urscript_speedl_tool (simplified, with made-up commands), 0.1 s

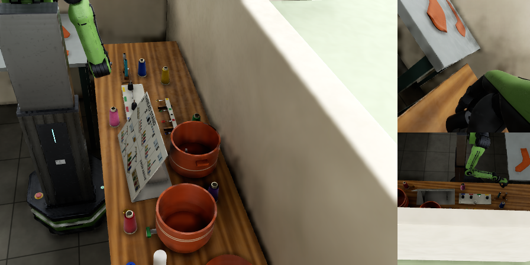R -460 1254 1845, 21 93 29, -47 -17 87, 22, tips 15 26 124, 24 62 126, 6 64 124, -10 42 56. Camera 1316, 6 69 72, 100 -9 0

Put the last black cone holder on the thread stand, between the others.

speedl(in_tool([-0.067, -0.172, -0.121, -0.03, 0.00, -0.16]), a=5)
rq_move(236)
set_thumb([0.000, 0.000, 0.000])
set_index([0.000, 0.000, 0.000])
set_middle([0.000, 0.000, 0.000])
set_ring([0.000, 0.000, 0.000])
